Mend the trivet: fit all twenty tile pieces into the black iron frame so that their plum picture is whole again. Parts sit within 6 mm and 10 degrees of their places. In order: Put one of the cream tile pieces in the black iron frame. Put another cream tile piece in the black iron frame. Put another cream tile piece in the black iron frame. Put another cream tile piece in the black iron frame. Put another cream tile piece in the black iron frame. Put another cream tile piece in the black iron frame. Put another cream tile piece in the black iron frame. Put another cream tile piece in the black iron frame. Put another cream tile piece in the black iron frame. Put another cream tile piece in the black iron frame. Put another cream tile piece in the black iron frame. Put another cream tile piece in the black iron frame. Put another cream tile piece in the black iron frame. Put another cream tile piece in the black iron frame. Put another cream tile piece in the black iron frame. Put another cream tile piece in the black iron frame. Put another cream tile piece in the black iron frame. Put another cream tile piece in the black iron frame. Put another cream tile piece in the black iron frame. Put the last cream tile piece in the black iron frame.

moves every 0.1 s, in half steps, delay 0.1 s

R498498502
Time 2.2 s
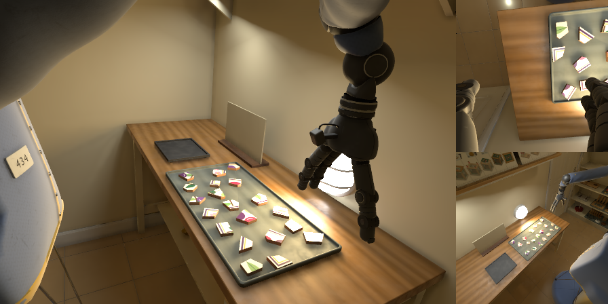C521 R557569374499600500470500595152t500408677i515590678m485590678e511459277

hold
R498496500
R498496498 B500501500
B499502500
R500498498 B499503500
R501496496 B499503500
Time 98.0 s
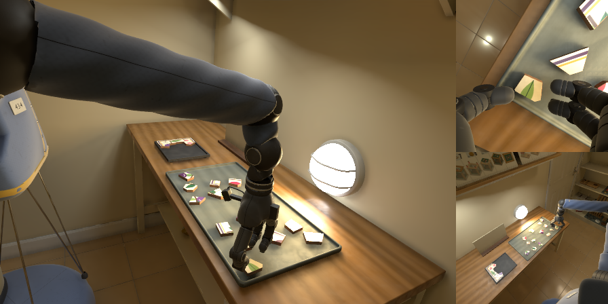C521 R522615387500600500552500585046t500465658i515533660m485534661e439499324

R498496502
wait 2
R501506496
R504516491
R502524492
R498524498e507526497
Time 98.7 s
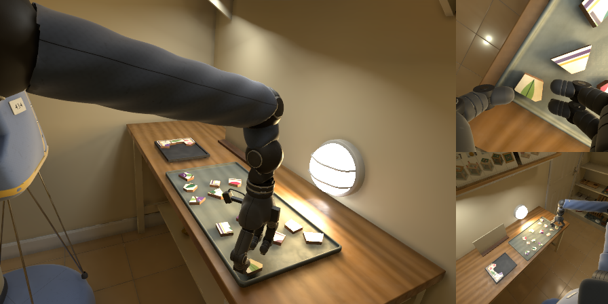C521 R523617387500600500552500585046t500465658i515533660m485534661e439500324

R498516502e505528495
R498508502e503524495
Re504518499
hold
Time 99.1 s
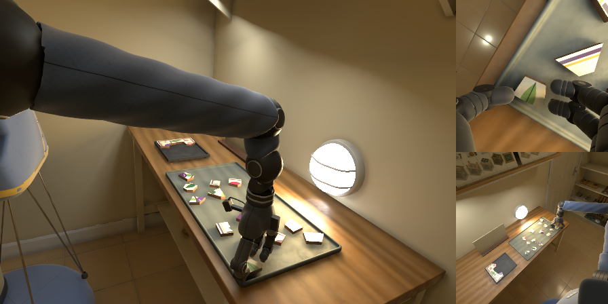C521 R523622386500600500552500585046t500465658i515533660m485534661e440504323

hold
R498496502
Rt500503500i500495499m500497499
Rt500504500m500496499
Ri500495500m500495500
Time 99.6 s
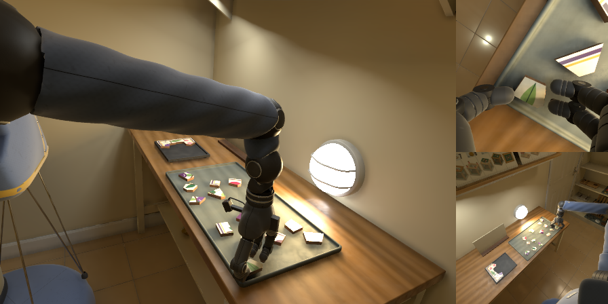C521 R523622386500600500552500585043t500466659i515531660m485533660e440505323

Rt500506500i500495500m500495500
Ri500495500m500495500
Rt500500499i500499500m500499500
Rt500502499i500498499m500498499
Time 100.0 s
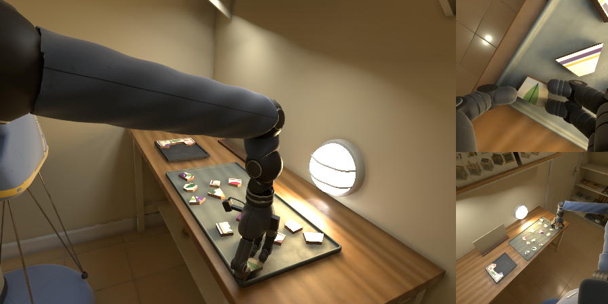C521 R523621386500600500552500585038t500468659i515529661m485529661e440505323

Rt500504498i500496498m500497498
R498494502t500506498i500496498m500496498
R498474502500498500500
R495454507500494500500i500495498
R484446538500478500500e504474513
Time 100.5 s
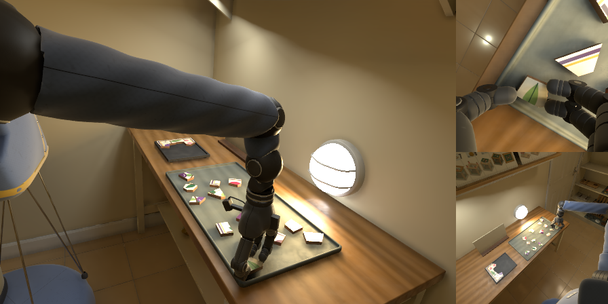C521 R523620386500600500551500586038t500468659i515529660m485529660e440504323

R473452576500460500500e515468527
R462466607500444500500e526468542
R456486620500436502500e535472552
R453494623500430502500e538476556
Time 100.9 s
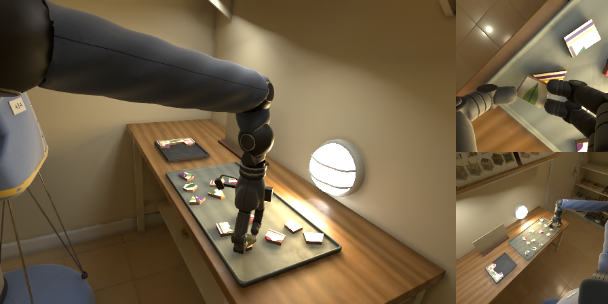C521 R518611400501600500527500596038t500468659i515529660m485529660e442498327

R453496621500426500500e537478558
R456496618502424500500e537478562
R457496612502426502500e538480567
R458498608502426502500e536482566
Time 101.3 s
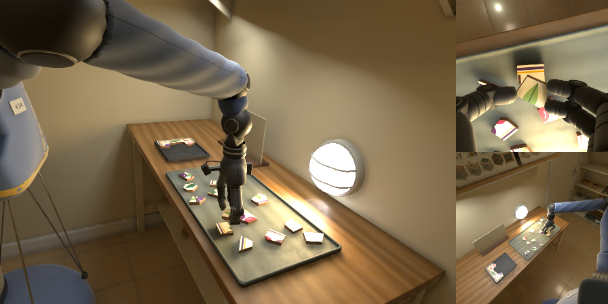C521 R509611425501600499473501596038t500468659i515529660m485529660e450491341

R459498606502426500500e533480570
R461496604502426500500e531480571
R462494600502426500500e528482573
R464496601502426500500e528484575
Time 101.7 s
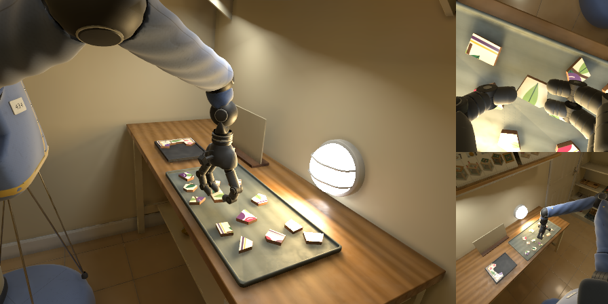C521 R500611448500600499427501568038t500468659i515529660m485529660e457486357

R464496597500426500500e526484576
R464496597500426500500e523484578
R462496597502428500500e521486580
R463496595502428500500e517484581
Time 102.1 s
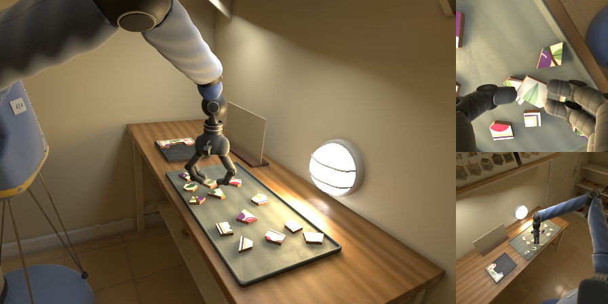C521 R493611469500600499402500518038t500468659i515529660m485529660e462481375

R463498595502426500500e515486587
R465498595500426500500e513486586
R464496597500426500500e510486592
R462496597502426500500e505486589
